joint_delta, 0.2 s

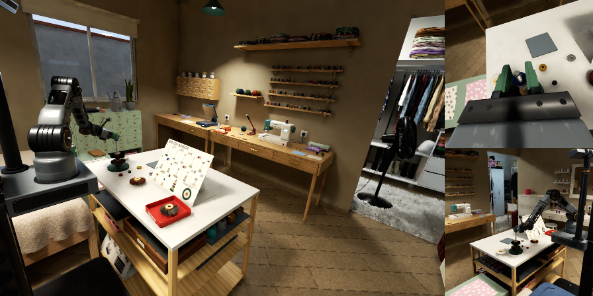R joints -61 44 101 -95 57 -38, 456 393 1019, 91 -8 -41, -9 -100 0, 24. Torso joints 590. Base. Camera -70 -1037 1428, 72 62 -31, 67 -74 8

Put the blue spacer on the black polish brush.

R500559483472504549477 B500500500
